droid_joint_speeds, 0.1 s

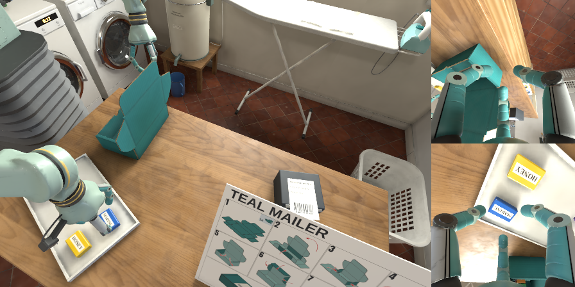R joints 100 42 -118 64 -99 89 28, 598 -381 897, -1 0 -100, -81 59 1, 65, tips 0 -40 147, 35 20 146, -35 20 147. L joints 110 41 -119 101 -89 60 117, 545 162 951, 16 -33 -93, 17 94 -30, 39, tips 0 27 147, 23 -14 146, -24 -13 146. Torso joints 338. Base. Camera 894 -504 1466, -6 58 -81, 98 17 5

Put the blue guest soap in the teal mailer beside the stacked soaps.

[0.00, 0.00, 0.00, 0.00, 0.00, 0.00, 0.00, 0.54, 0.000, 0.000, 0.000, 0.000, 0.000, 0.000, 0.000, 0.000, 0.000, 0.00, 0.00, 0.00, 0.00, 0.00, 0.00, 0.00, 0.73, 0.000, 0.000, 0.000, 0.000, 0.000, 0.000, 0.000, 0.000, 0.000, 0.000, 0.000, 0.000, 0.00]
